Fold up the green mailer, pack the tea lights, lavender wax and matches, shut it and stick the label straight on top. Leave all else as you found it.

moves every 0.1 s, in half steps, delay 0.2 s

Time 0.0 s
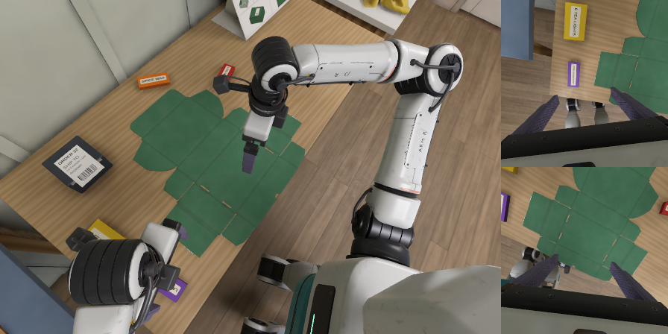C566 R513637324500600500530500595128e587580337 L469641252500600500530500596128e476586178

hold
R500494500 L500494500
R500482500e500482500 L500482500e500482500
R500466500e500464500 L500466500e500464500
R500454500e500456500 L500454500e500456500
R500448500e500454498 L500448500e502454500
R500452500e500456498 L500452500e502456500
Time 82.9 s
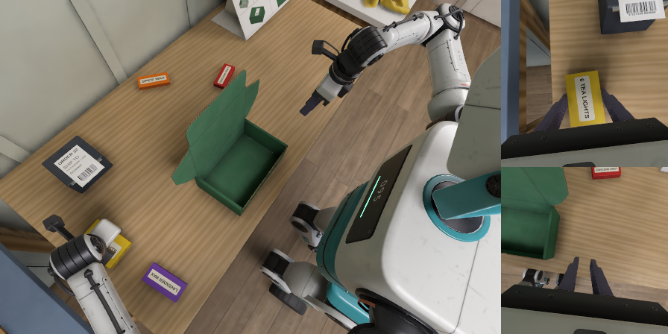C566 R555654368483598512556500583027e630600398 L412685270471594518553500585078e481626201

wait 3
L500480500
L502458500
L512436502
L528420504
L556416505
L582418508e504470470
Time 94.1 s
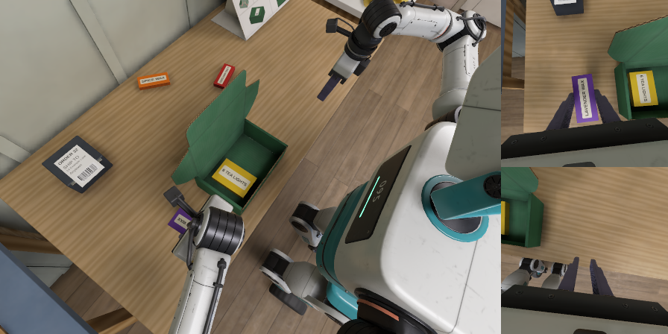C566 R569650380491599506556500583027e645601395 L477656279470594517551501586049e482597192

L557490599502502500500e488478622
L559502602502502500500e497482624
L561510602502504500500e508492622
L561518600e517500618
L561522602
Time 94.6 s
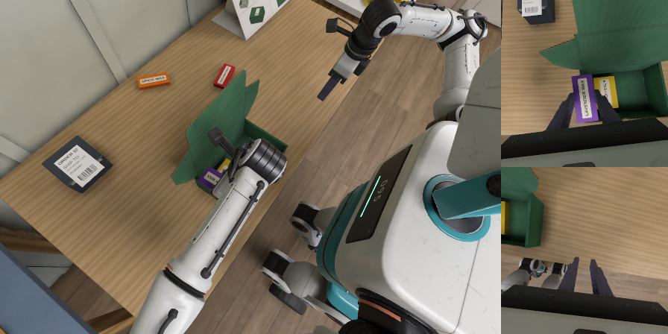C566 R569649380491599506556500583027e645601395 L493653307471594517552501585049e476590225

L561524602502504500500
L559522600
L547518579
L532514555502502498500
L514506529
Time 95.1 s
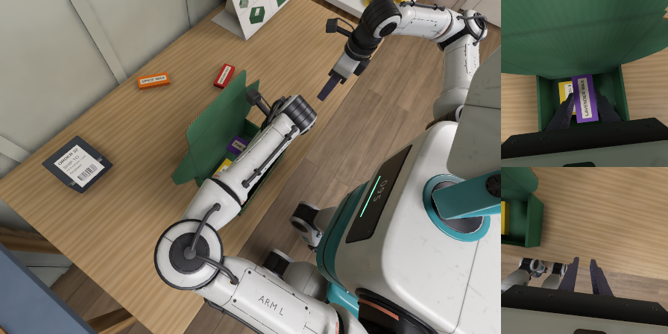C566 R569650380491599506556500583027e645601395 L510659334471594518554501584049e485592258

hold
hold
hold
L500514500e500500500
L500530500
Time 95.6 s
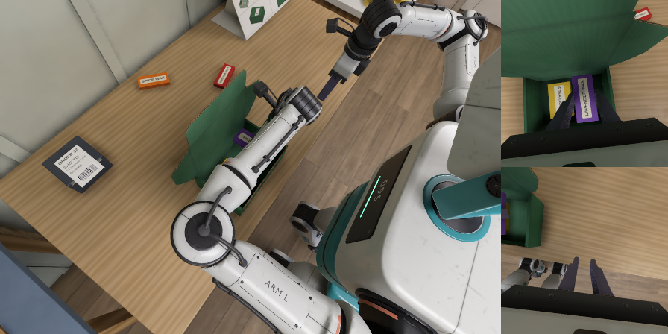C566 R569649380491599506556500583027e645601395 L513660339472594519555500584049e489594264

L502548498500502500500
L502564498
L502570498500502500500
L502566498500502500500
L500554500e500526502
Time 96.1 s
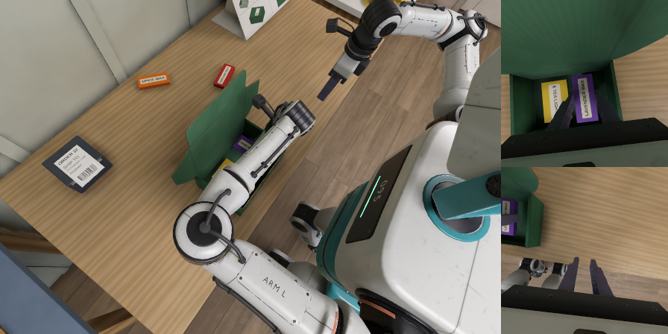C566 R569650380491599506556500583027e645601395 L513672339472594519556500583049e489599265

L500540500e502514502
L500524500
L500514498500502500517
hold
L500500500500500500500
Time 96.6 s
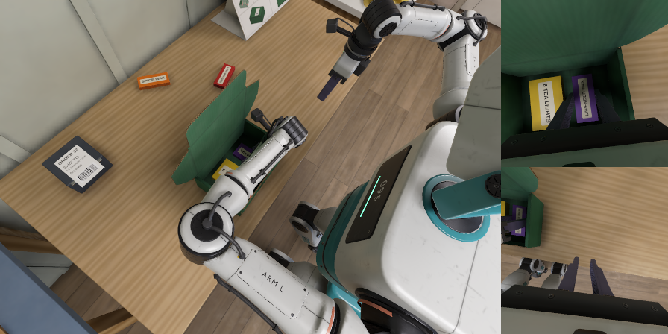C566 R569650380491599506556500583027e645601395 L513684339472594519556500583049e489605266

hold
hold
hold
R479504512502498502540 L500480500
R452510525505496507540 L500458500
R425518540506494511540 L500434500
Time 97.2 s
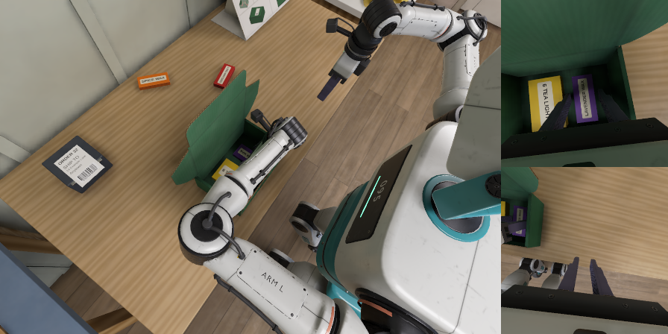C566 R569650380491599506556500583027e645601395 L513684338472594519557500582066e489605266

R403522554507492516540 L498416498500500500464
R394524560509490518540e449506510 L495416485500504500500
R392522560511490518540e449502508 L488428469502508500500
R392522560511490518538 L478444447506512501500
R390522559510490520500 L470458427506518501500e458478404
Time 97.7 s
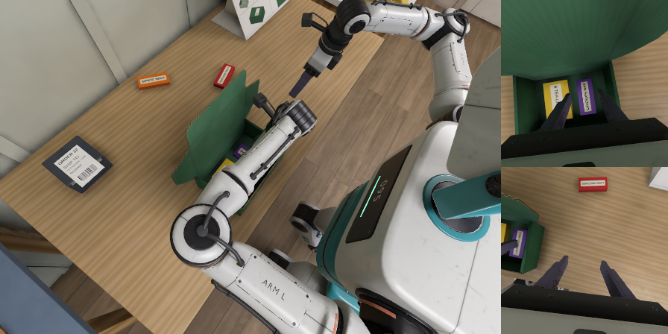C566 R548654391480597510550502587090e634602398 L513666337472594520558500582056e488596263

R390522559510492520500 L460470414508526502500e456484373
R392520560510492520500 L453476407512532502500
R392520560511490518500 L444474411514540503500
R392520558511490518500 L438468422516548503500
R397520555508492520500e436518491 L433466436518554504500
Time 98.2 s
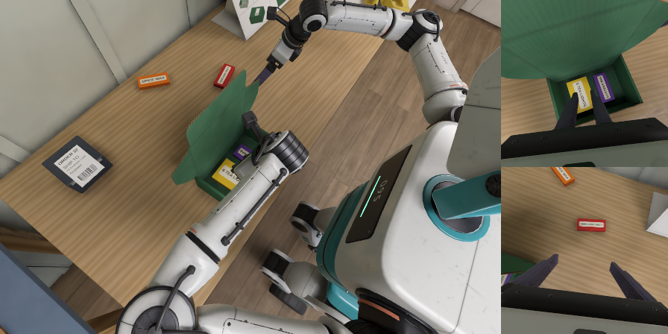C566 R518661408463592515542502591128e618606399 L504655317476591533573494568030e477592233

R403518554509492518500e439514488 L433464446520556504500
R424514544509494514500 L435462450520556504500
R445510532508496512500 L437464450520554504500
R461504523504496509500 L437464450519554506500
R481502513 L437464450519554506500
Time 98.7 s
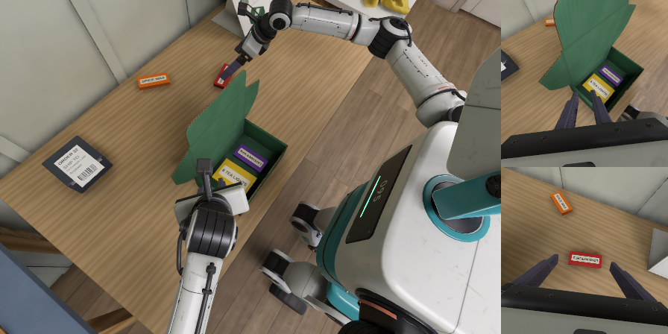C566 R493666422450585518534500594128e600610396 L486645300496583556597488523030e483600188

L437464450520554504500
R500500500 L435462469522556504500
L433460497521558506500
L445466521517552506500
L460476535513538505500
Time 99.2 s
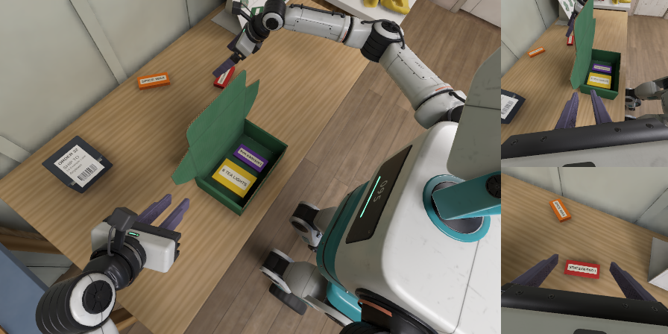C566 R488667425446582518532500595128e597612395 L468634287526570566595493471030e487604179

L476486528507522504500
hold
hold
hold
R500510500
